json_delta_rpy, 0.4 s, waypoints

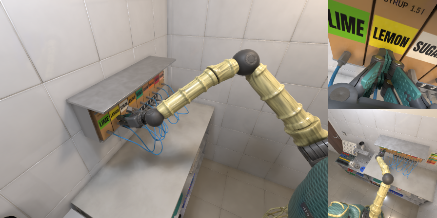R 1022 -313 396, 87 -33 -37, -35 -94 0, 0. Base. Camera 713 314 919, 9 -81 -57, -99 -10 -2

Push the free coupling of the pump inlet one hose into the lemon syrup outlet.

{"arm": {"position": {"x": 15.8, "y": -5.9, "z": -3.8}, "rotation": {"roll": 0.2, "pitch": 0.7, "yaw": 0.0}}, "base": {"forward": 0.2, "left": 0.0, "turn_left": 0.0}}
